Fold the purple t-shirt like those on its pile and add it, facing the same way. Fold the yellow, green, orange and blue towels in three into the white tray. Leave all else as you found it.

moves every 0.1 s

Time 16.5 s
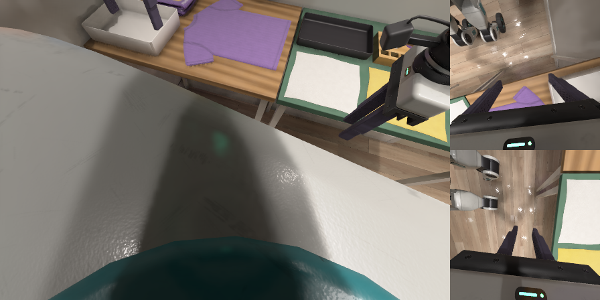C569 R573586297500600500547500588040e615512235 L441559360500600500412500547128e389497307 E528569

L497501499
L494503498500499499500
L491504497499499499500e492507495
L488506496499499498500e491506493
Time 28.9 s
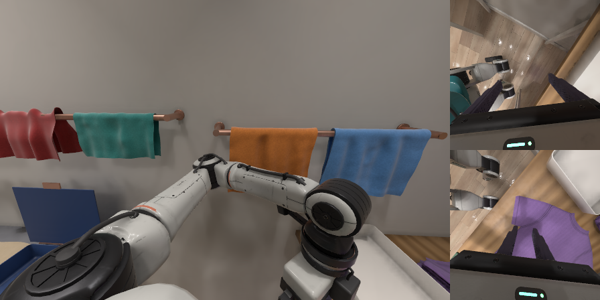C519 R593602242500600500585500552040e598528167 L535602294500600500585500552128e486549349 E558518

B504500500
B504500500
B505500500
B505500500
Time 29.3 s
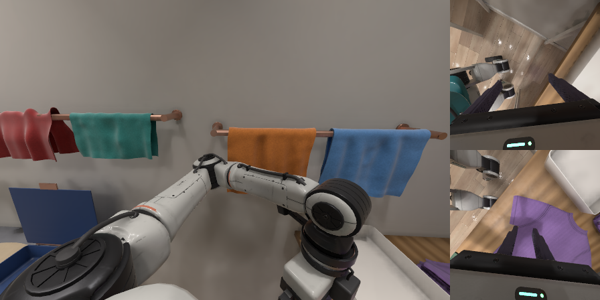C519 R593602242500600500585500552040e598528167 L535602294500600500585500552128e487549349 E558518

B505500500
B505500500
B505500500
B505500500
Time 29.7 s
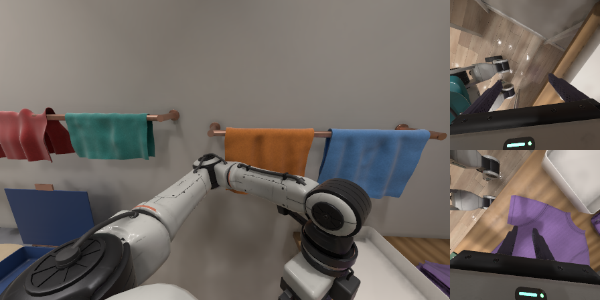C519 R593602241500600500585500552040e598528167 L535602294500600500585500552128e486549349 E558518

B505500500
B505500500
B505500500
B504500500
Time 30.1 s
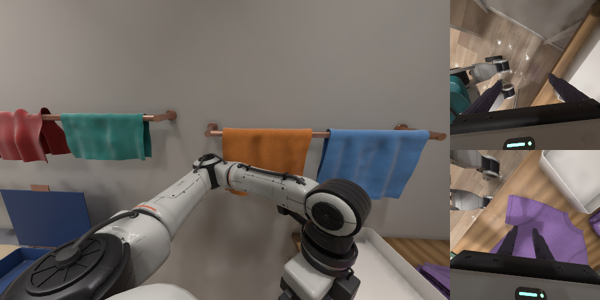C519 R593602241500600500585500552040e598528167 L535602294500600500585500552128e486549349 E558518

B503500500
B503500500
B503500500
B503500500
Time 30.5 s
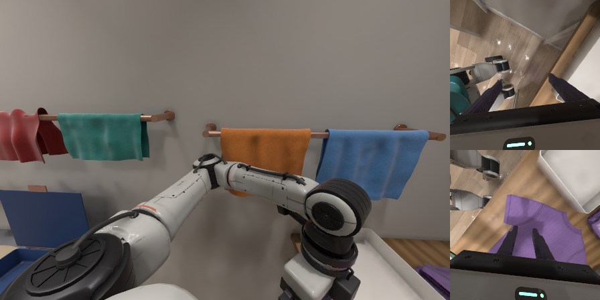C519 R593602241500600500585500552040e598528167 L535602294500600500585500552128e486549349 E558518

hold
hold
B501500500
hold
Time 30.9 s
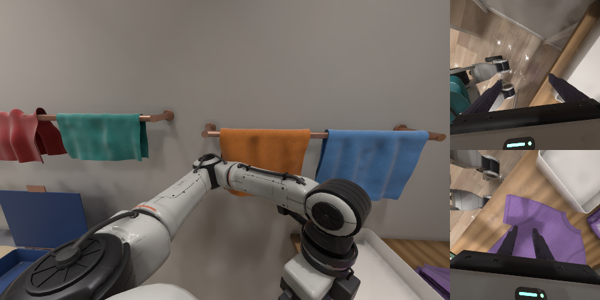C519 R593602242500600500585500552040e598528167 L535602294500600500585500552128e486549349 E558518

hold
B500500499
B500500498
B500500497
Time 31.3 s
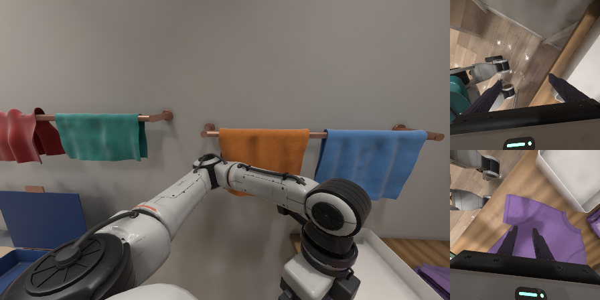C519 R593602241500600500585500552040e598528167 L535602294500600500585500552128e486549349 E558518

B500500497
B500500496
B500500495
B500500494
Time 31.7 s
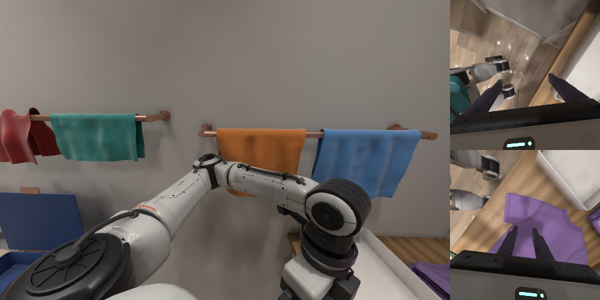C519 R593602241500600500585500552040e598528167 L535602294500600500585500552128e486549349 E558518

B500500494
B500500494
B500500493
B500500493
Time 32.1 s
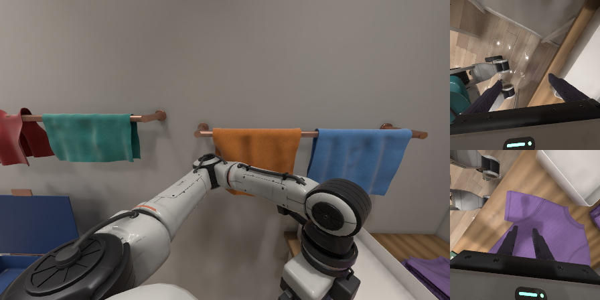C519 R593602241500600500585500552040e598528167 L535602294500600500585500552128e486549349 E558518

B500500493
B500500492
B500500491
B500500491
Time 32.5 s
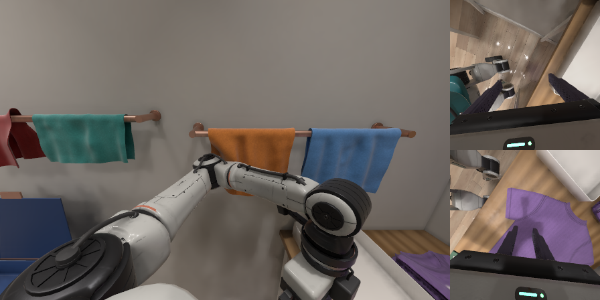C519 R593602242500600500585500552040e598528167 L535602294500600500585500552128e486549349 E558518

B500500492
B500500492
B500500491
B500500491
